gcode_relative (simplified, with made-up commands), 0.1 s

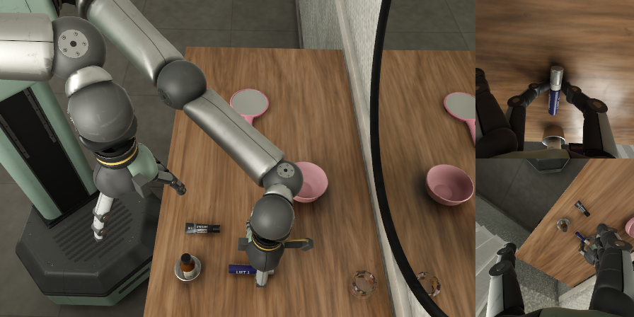R 559 24 1032, 0 0 -100, 0 100 0, 126, tips 0 -75 145, 23 74 147, 0 74 147, -23 74 147. L 713 177 769, -4 -4 -100, 71 -71 0, 16, tips 0 19 146, 23 -103 129, 0 -15 147, -23 -103 129. Camera 925 -91 1639, -43 41 -81, 69 73 0

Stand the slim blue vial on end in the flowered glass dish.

T1 G91 G1 X-0.4 Y0.5 Z-0.3
T2 G91 G1 X0.1 Y0.1 Z2.1 A0.0 B0.0 C0.0 S0.0
T2 M100 (thumb) 0.0 -4.5 -0.8
T2 M100 (index) 0.0 2.7 1.2
T2 M100 (middle) 0.0 6.3 -1.7
T2 M100 (ring) 0.0 1.2 0.9
